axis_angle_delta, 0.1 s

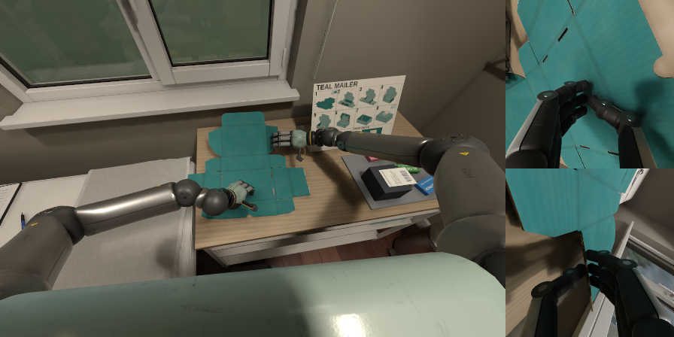R 674 -150 79, 31 88 -35, -42 46 78, 0, tips 0 -13 142, 23 2 144, 0 2 145, -23 3 145. L 455 -5 20, 48 -37 -79, -63 48 -61, 0, tips 0 6 142, 23 -10 147, 0 -11 147, -23 -10 147. Base. Head -5 55. Camera 125 -7 670, 57 -5 -82, -9 -100 0

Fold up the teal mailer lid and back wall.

right position: -3.4 -0.2 2.7; rotation: 0.29 -0.91 0.30 24.9; thumb: 0.0 1.3 -0.6; index: 0.0 -0.8 -0.4; middle: 0.0 -0.7 -0.4; ring: 0.0 -0.7 -0.3
left position: 0.2 0.0 -0.5; rotation: 0.73 0.61 -0.30 0.2; gripper: 1.2; thumb: 0.0 1.4 0.6; index: 0.0 0.0 0.0; middle: 0.0 0.0 0.0; ring: 0.0 0.0 0.0
head: 0.1 0.0
